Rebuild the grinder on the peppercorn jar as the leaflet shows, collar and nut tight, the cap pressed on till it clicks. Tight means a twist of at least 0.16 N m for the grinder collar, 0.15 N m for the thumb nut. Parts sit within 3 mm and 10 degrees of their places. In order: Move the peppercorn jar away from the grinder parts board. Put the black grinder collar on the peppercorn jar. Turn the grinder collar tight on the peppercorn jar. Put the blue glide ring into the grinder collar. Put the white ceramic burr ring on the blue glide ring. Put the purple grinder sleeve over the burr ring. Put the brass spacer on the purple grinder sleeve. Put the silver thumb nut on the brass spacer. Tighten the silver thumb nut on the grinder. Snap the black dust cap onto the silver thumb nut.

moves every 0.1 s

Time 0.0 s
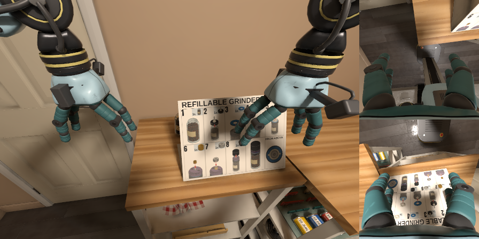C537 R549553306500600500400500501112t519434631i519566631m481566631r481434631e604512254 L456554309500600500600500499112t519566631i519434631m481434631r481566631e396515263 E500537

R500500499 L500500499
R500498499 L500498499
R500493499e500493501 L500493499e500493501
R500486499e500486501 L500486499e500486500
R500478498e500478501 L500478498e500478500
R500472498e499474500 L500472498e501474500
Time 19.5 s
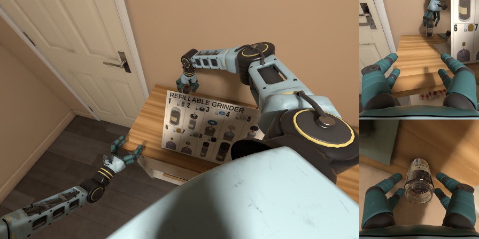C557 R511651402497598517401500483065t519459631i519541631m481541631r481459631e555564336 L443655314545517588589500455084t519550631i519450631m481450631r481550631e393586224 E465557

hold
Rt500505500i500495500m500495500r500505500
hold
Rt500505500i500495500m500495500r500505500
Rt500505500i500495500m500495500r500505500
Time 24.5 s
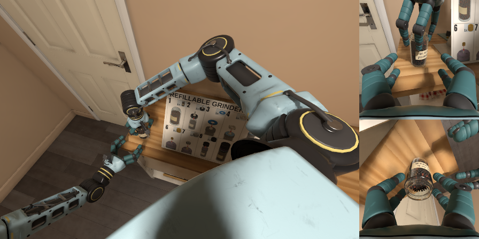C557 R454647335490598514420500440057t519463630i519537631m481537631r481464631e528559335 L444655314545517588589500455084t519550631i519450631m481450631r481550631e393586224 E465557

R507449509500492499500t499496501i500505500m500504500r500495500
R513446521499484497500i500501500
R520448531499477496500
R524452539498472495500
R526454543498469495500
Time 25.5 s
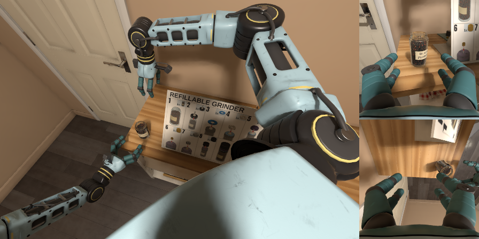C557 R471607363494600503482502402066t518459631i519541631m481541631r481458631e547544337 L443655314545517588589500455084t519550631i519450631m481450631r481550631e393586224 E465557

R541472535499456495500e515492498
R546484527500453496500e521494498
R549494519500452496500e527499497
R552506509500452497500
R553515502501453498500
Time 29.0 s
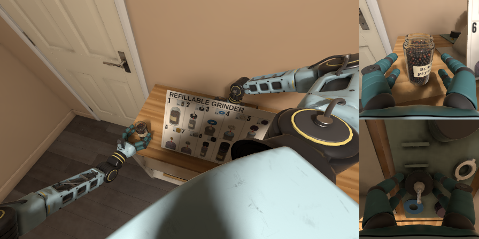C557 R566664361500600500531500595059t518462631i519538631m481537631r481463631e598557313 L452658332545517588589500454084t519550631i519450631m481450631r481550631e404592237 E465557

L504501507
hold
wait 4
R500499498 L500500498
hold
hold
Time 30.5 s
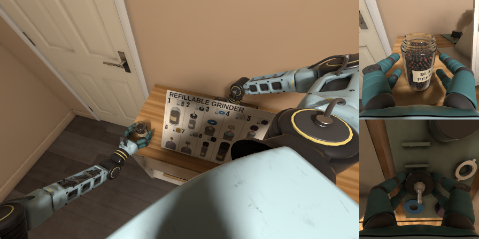C557 R566664361500600500531500595049t518468631i519533631m481533631r481467631e598557313 L453659334545517588589500455075t519546631i519455631m481455631r481545631e406593239 E465557

Rt500505500i500495500m500495500r500505500 Lt500496500i500505500m500505500r500495500
Rt501500500i500495500m500500499r500501500 Lt500496500i500505500m500505500r500495500
Rt500507498i500489498m500489498r500510498 Lt500496500i500505500m500505500r500495500
Rt500521494i500470490m500468490r500530490 Lt500496500i500505500m500505500r500495500
Rt500532487i500455477m500453477r500546477 Lt500495500i500505500m500505500r500495500
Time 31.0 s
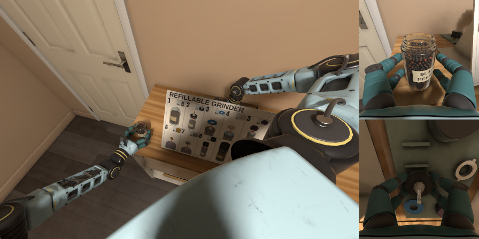C557 R566664361500600500531500595041t519471631i519529631m481530631r481470631e598557313 L453659334545517588589500455062t519540631i519462631m481462631r481538631e406593239 E465557

Rt500534485i500452473m500451473r500549472 Lt500495500i500505500m500505500r500495500
Lt500495500i500505500m500505500r500495500
Rt499531486i500453472 Lt500495500i500501500m500499500r500495500
Rm500452472r500547473 Lt500495500m500499500r500500501
Lt500487497i500520496m500520496r500480496
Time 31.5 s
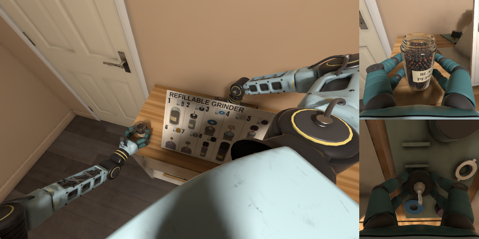C557 R566664361500600500531500595038t520474630i519528631m481529631r481472630e598557313 L453659334545517588589500455054t519534631i519464631m481463631r481535631e406593239 E465557

Lt500475492i500541486m500541486r500461486
Lt500466486i500553473m500554473r500449473
Lr500450474
R499493499
R499482499
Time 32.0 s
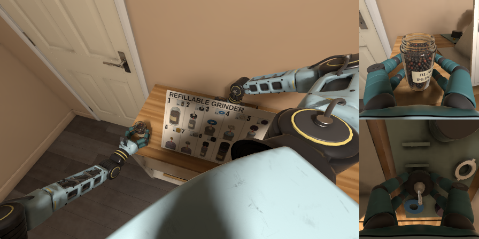C557 R566663361500600500531500595038t520474630i519528631m481529631r481472630e598557313 L453659334545518588589500455049t519531630i519466631m481466631r481532631e406593239 E465557

R498467499 L499500499
R495454500500498500500 L499501498
R485448501500495500500 L499502498
R472449504499490500500
R459454507499486499500
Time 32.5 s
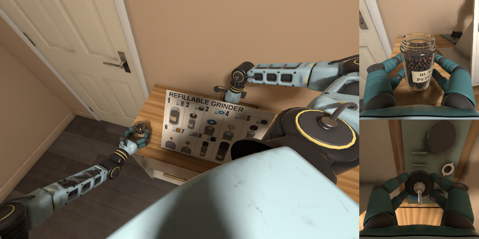C557 R560644362499600501524500597038t520474630i519528631m481529631r481472630e602555308 L452659334544517588589500455049t519531630i519466631m481466631r481532631e406593239 E465557

R450459509499482499500
R446462510500481500500
R445464510500480500500
R445464510500480500500
R445465509500480500500
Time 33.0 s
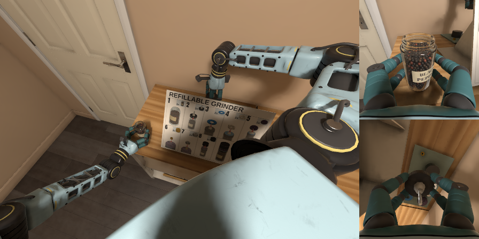C557 R537628367500600500495500600038t520474630i519528631m481529631r481472630e594554317 L452659334544518588589500455049t519531630i519466631m481466631r481532631e406593239 E465557

R445464510500481500500e468493529
R445464509500481500500e465491528
R445464510500481500500e461489526
R445465509500480500500t498530487i501453472m501452472r501547473e459489524
R445464510500480500500i501453472m501452472r501547473
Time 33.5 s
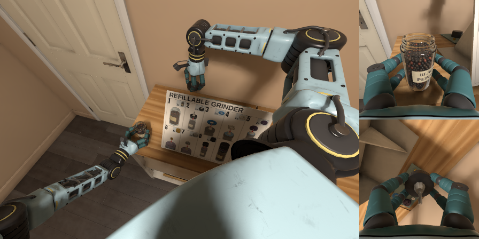C557 R514614372500600500466500594038t520474630i519528631m481529631r481472630e579551329 L452659334544518588589500455049t519531630i519466631m481466631r481532631e406593239 E465557

R445464509500481500500i501453472m501452472r501547473
R444465508500480500500i501453472m501452472r501547473
R443468505501479500500i501453472m501452472r501547473
R441475499501478501500i502453472m502452472r502547473
R440484491501477501500i502453472m502452472r502547473
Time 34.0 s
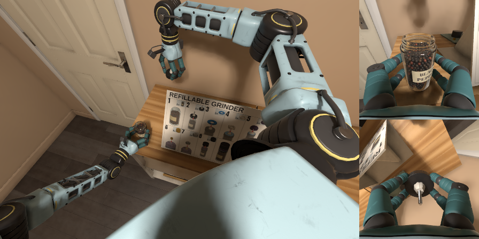C557 R490600375500600500439500579038t519474630i519528631m481529631r481472630e558546336 L453659334544518588589500455049t519531630i519466631m481466631r481532631e406593239 E465557

R442497482501477501500i502453472m502452472r502547473
R447511472501478500500i502453472m502452472r502547473
R455523464500480500500i502453472m502452472r502547473e470505500
R463532459500482500500i502453472m502452472r502547473 Le501499503
R469537457500484501500i502453472m502452472r502547473
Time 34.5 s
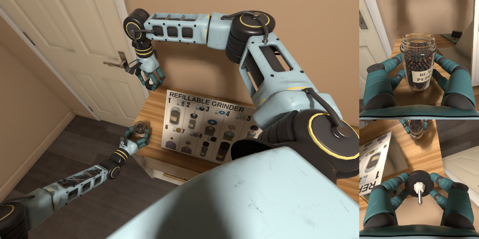C557 R469607362501600500417501556038t519474630i519528631m481529631r481472630e542547338 L453659334544518588589500455049t519531630i519466631m481466631r481532631e406593239 E465557

R473540456500486501500i502453472m502452472r502547473
R475541456500487501500i502453472m502452472r502547473
R476542455500487501500t499530488i502453472m502452472r502547473
R476542456500487500500i502453472m502452472r502547473
R477541457500487500500i502453472m502452472r502547473
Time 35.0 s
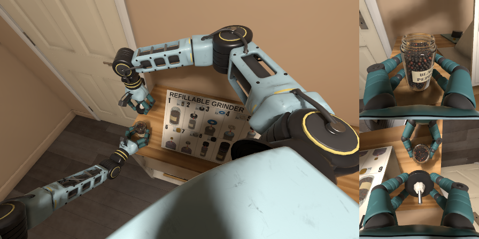C557 R458625343501600500408500539038t519474630i519528631m481529631r481472630e534554337 L453659334544518588589500455049t519531630i519466631m481466631r481532631e406592239 E465557

R480538464500490501500i502453472m502452472r502547473
R486534474500493501500i502453472m502452472r502547473
R492525484500496501500i502453472m502452472r502547473
R497514492i502453472m502452472r502547473
Ri502453472m502452472r502547473
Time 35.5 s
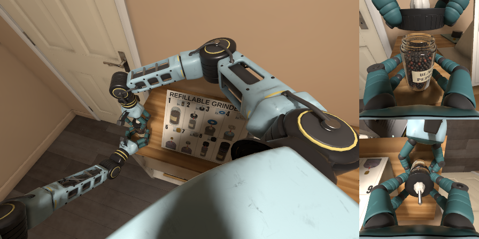C557 R453637335500600501405500531038t519474630i519528631m481529631r481472630e527560335 L453659334544517588589500455049t519531630i519466631m481466631r481532631e406592239 E465557

Ri502453472m502452472r502547473
Ri502453472m502452472r502547473
Ri502453472m502452472r502547473
Ri502453472m502452472r502547473
Ri502453472m502452472r502547473
R500500500i502453472m502452472r502547473
Ri502453472m502452472r502547473 Lt500468488
R500500500i502453472m502452472r502547473
Ri502453472m502452472r502547473
Ri502453472m502452472r502547473
Ri502453472m502452472r502547473
Ri502453472m502452472r502547473
R499502499i502453472m502452472r503547473
R498505499499500500500i503453472m503452472r503547473
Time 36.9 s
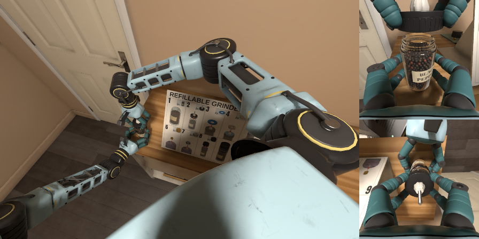C557 R453637335500600501405500531038t519474630i519528631m481529631r481472630e527561335 L453659334544517588589500455049t519531630i519466631m481466631r481532631e406592239 E465557

R498508499i503453472m503452472r503547473
R499509499i503453472m503452472r503547473
R500510498i503453471m503452471r503547472
R500510499i503453471m503452471r503547472
R500507499i503453471m503452471r503547472
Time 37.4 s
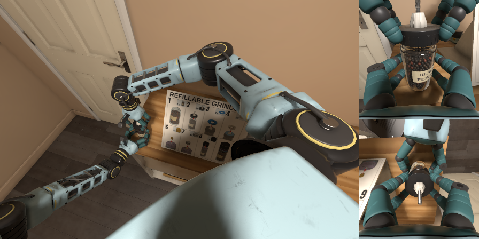C557 R453642335500600500405500531038t519474630i519528630m481529631r481472630e526563334 L453659334544517588589500455049t519531630i519466631m481466631r481532631e406592239 E465557

R500503499500504500500i503453472m503452472r503547473
R501502499500524499500i503453472m503453472r503547472
R501502499500548499500i503453472m503453472r503547472
R501502499500566499500i503453472m503453472r503547472
R501502499500573500500i503453472m503453472r503547472
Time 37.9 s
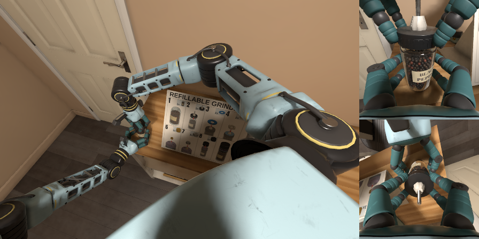C557 R453642335500600500427500569038t519473630i519527630m481528630r481472630e526564334 L453659334545518588589500455049t519531630i519466631m481466631r481532631e406592240 E465557

R501502499499575500500i503453472m503453472r503547472
R501502498499576500500i503453472m503453472r503547472
R501502498499576500500i503453472m503453472r503547472e498503499
R501502498499576500500t498530488i503453472m503453472r503547472
R501502497499575500500i503453472m503453472r503547472
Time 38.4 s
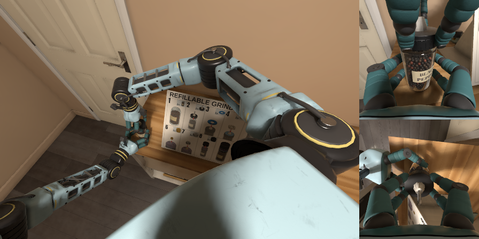C557 R453642335500600501530500595038t519473630i519528630m481528630r481472630e526565334 L453659334545518588589501455049t519531630i519466631m481466631r481532631e407592240 E465557

R501502497499575500500i503453472m503453472r503547472
R500502497499575500500i503453472m503453472r503547472
R500502497499575500500i503453472m503453472r503547472
R500502497499575500500i503453472m503453472r503547472
R500502498499575500500i503453472m503453472r503547472
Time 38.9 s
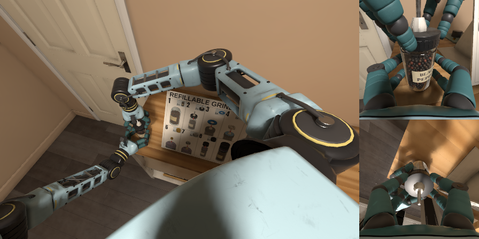C557 R452643335500600500599500515038t519473630i519527630m481528630r481472630e526567333 L453659334544518588589501455049t519531630i519466631m481466631r481532631e406592240 E465557

R500503498500576500500i503453472m503453472r503547472
R499503498500576501500i503454472m503453472r503547472e499504499
R499503498500576501500i503454472m503453472r503547472
R499502498500575501500i503454472m503453472r503547472 L501501500500500499500
R499503499500575500500i503454472m503453472r503547472
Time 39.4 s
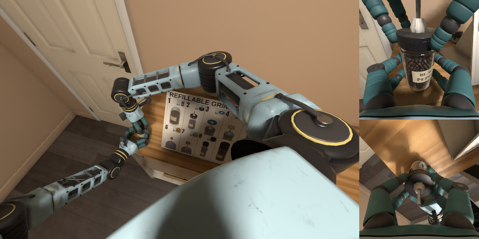C557 R452643335500600500556500417038t519473630i519527630m481528630r481472630e526569333 L452659334544517588589501455049t519531630i519466631m481466631r481532631e406592240 E465557

R499503499500575500500i503454472m503453472r503547472
R500503499500575500500i503454472m503453472r503547472
R500503500500575500500i503454472m503453472r503547472
R500503500500575500500i503454472m503453472r503547472
R500503500500571500500i503454472m503453472r503547472
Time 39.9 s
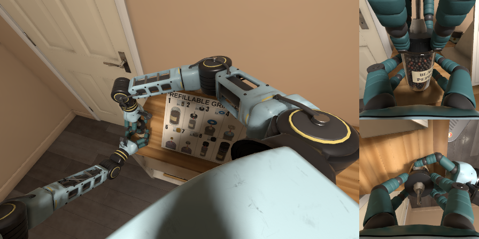C557 R452643335500600499450500413038t519473630i519527630m481528630r481472630e527571333 L452659334544517588589500455049t519531630i519466631m481466631r481532631e407592240 E465557

R500502500501551500500i503454472m503453472r503547472
Ri503454472m503453472r503547472
R501502500500510500500i503454472m503453472r503547472
Ri503454472m504453472r503547472
Ri504454472m504453472r504547472
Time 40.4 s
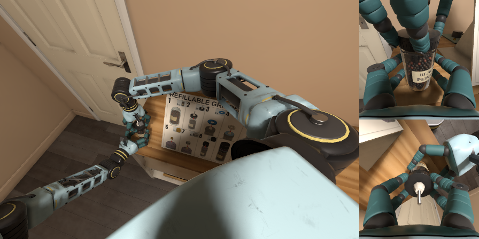C557 R452643335500600499417500444038t519473630i519527630m481528630r481472630e527573332 L453659334544518588589500455049t519531630i519466631m481466631r481532631e407592240 E465557

Rt499524492i502462482m502462482r502538482
R500502499t500508498i501486496m501486496r501514496
Rt500499500i500501500m500501500r500499500
Rt500497500i500503500m500503500r500497500
Rt500496500i500505500m500505500r500496500 Lt499468489i501551473m501552473r501451474
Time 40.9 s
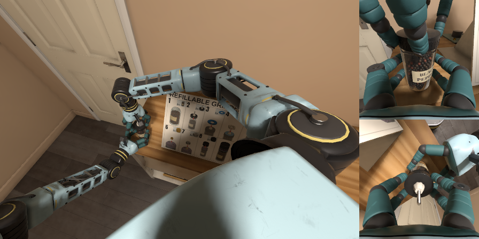C557 R452643335500600500417500444044t519470630i519530630m481531630r481469630e527573332 L453659334544518588589500455049t519531630i519466631m481466631r481532631e407592240 E465557

Rt499494500i500507500m500506500r500494500
Rt499493501i500507501m500507501r500494501
Rt499495501i500504501m500503501r500496501
R501500500500496500500t500498501r500499501
R501500500500476500500e498495501
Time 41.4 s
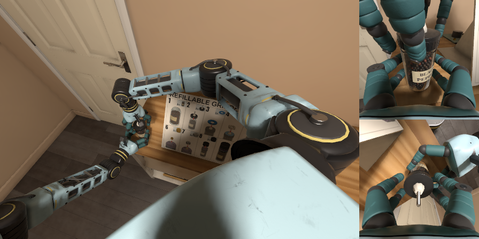C557 R453644335500600499419500441057t518463631i519536631m481537631r481463631e527573332 L453659334544518588589500455049t518532630i519466631m481466631r481532631e407592240 E465557

R500499500500454500500t500501500r500501500
R500499499500438500500
R500499499500432500500
R500499499500430500500
R501500498500429500500
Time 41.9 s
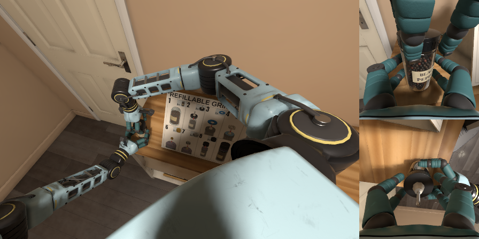C557 R452644335500600500498500400056t518464631i519536631m481536631r481464631e527570333 L453659334544518588589500455049t518532630i519466631m481466631r481532631e407592240 E465557

R501499498500429500500
R501499499500430501500
R501499499500430500500
R501500499500430500500
R501499499500430500500
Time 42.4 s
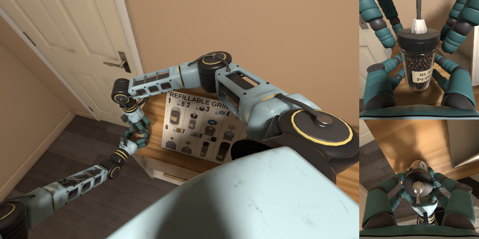C557 R453643334500600500586500449056t518464631i519536631m481536631r481464631e526568333 L453659334544518588589500455049t518532630i519466631m481466631r481532631e407592240 E465557

R501499499500430500500
R501499500500430500500
R501500500500429500500
R501500500499429500500
R501500499499429500500
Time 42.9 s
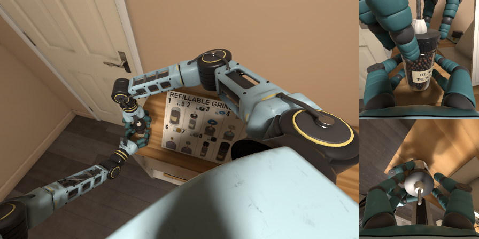C557 R453643334501600500586500551056t518464631i519536631m481536631r481464631e526567333 L453659334544518588589500455049t518532630i519466631m481466631r481532631e407592240 E465557

R501499500499430501500
R501499500500430501500
R501499500500430501500
R501499500500434500500
R501499500500453500500
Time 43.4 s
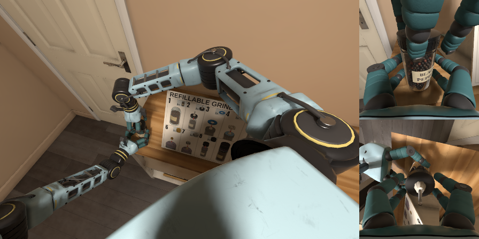C557 R453643335500600500502500600056t518464631i519536631m481536631r481464631e526566334 L453659334544518588589500455049t518532630i519466631m481466631r481532631e407592240 E465557

hold
R500500499500492500500
hold
hold
Rt500505500i500495500m500495500r500505500
hold
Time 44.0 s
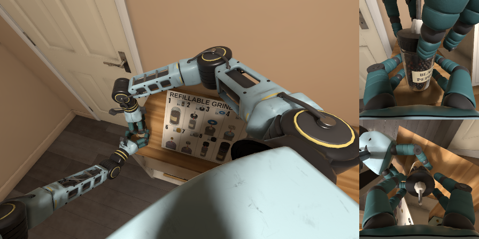C557 R453643335500600500489500599055t518464631i519536631m481536631r481464631e526565334 L453659334544518588589500455049t518532630i519466631m481466631r481532631e407592240 E465557

Rt500505500i500495500m500495500r500505500
Rt500505500i500495500m500495500r500505500
Rt500505500i500500499m500495500r500505500
Rt500505500i500501500m500500499r500505500
Rt500499500i500501500r500506500
Rt500502499i500497499m500497499r500502499
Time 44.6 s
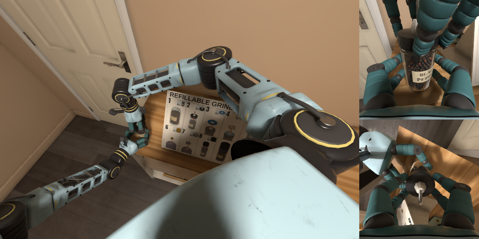C557 R453643334500600500489500599047t518471631i519534631m481533631r481472632e526565334 L453659334544518588589500455049t518532630i519466631m481466631r481532631e407592240 E465557

Rt500505499i500491499m500489499r500506499
Rt500509498i500486498m500485498r500512497
R501499500500504500500t500509498i500485498m500484497r500515496
R501499499500523500500t500509498i500487498m500486497
R501499499500545500500e499499500
R501500499500561500500
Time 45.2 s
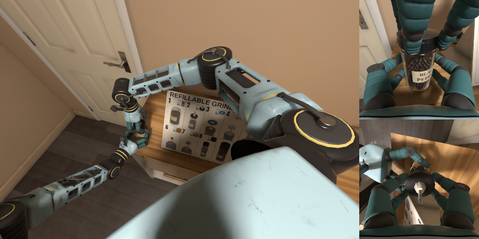C557 R453643334500600500521500598043t519472631i519531631m481530631r481473631e526565334 L453659334544518588589500455049t518532630i519466631m481466631r481532631e407592239 E465557

R501499499500567500500
R501499499500569500500
R501499499500569500500
R501500499500569500500
R501499499500569499500
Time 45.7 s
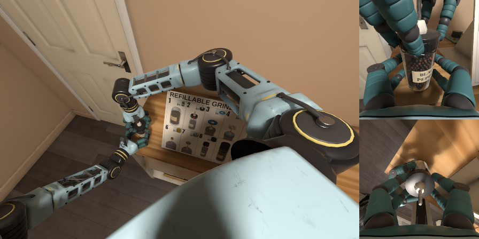C557 R453643334500600500595500533043t519472631i519531631m481530631r481473631e527566333 L453659334545517588589500455049t518532630i519466631m481466631r481532631e407592239 E465557

R501499499500569499500
R501499499500569499500
R501500499500569500500
R501500499500569500500
R501499499500569500500r500513496e499503499
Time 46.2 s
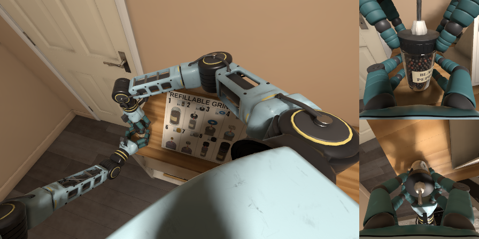C557 R453644335500600500576500435043t519472631i519531631m481530631r481473631e527569333 L453659334545517588589500455049t518532630i519466631m481466631r481532631e407592239 E465557

R501499498500569499500 Lt501468490
R501499498500570499500
R501499498500570500500
R501499499500569500500 L501502499
R501499499500567500500
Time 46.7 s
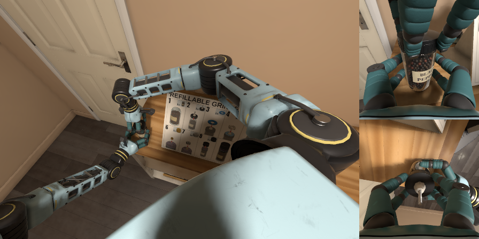C557 R453644335500600500483500402043t519472631i519531631m481530631r481473631e527570333 L453659334545517588589500455049t519532631i519467631m481466631r481532631e407592239 E465557

R501499498500560500500
R500499498500553500500e499503499
R500499498500547500500
R500499499499542500500
R500499499499529501500
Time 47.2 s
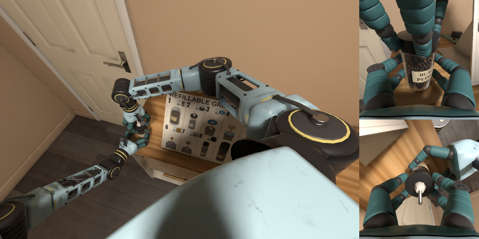C557 R453644335501600500421500439043t518472631i519531631m481530631r481473631e527572332 L453659334545517588589500454049t519532631i519466631m481466631r481532631e407592240 E465557

R500499499500516501500
hold
hold
hold
Rt500507499i500492498m500490498r500509498
Rt500502500i500497500m500497500r500503500
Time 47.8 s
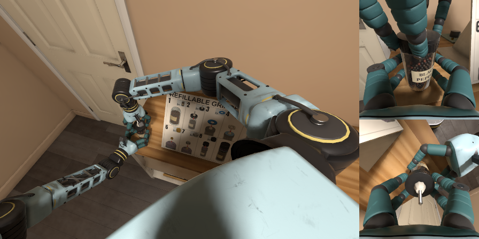C557 R453644335500600500417500444043t518471631i519531631m481530631r481473631e527572332 L453659334547517587588500452049t519532631i519466631m481466631r481532631e407592240 E465557

Rt500499500i500501500m500501500r500499500
Rt500497500i500503500m500503500r500497500
Rt500496500i500504500m500505500r500495500
Rt500494500i500507500m500507500r500491500
Rt500494500i500504500m500505500r500490500
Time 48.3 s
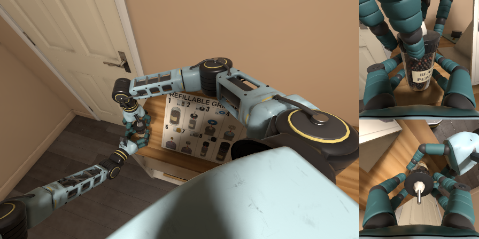C557 R453644335500600500416500446053t518466631i519535631m481534631r481468631e528572332 L453659334545517588589500454049t519532631i519466631m481466631r481532631e407592240 E465557

Rt500496500
R500499499t500499500m500501500r500497500
R500493499r500501500
R500486500
R501481500
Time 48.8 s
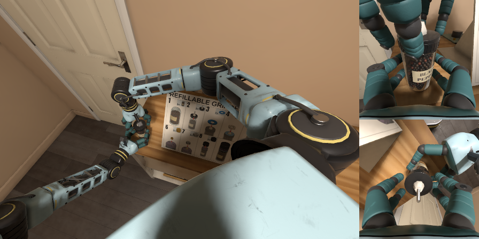C557 R453642335500600500416500446058t518463631i519537631m481537631r481462631e528571333 L453659334545517588589500455049t519532631i519466631m481466631r481532631e407592240 E465557

R501479500
R501479500
R500481500
R500487500
hold
